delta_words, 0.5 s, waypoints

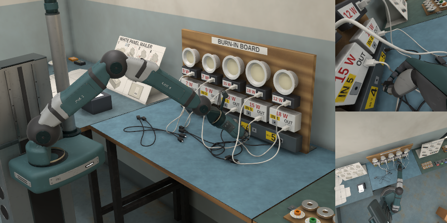R 265 753 1601, 49 49 72, 53 48 -70, 5, tips 16 33 125, 16 59 125, 7 46 62. Base. Camera 802, -2 38 93, 100 5 0

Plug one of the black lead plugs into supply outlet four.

R right 15 down 3 tipaway 0 close 5t500509498i501492497m500500500 B500500499
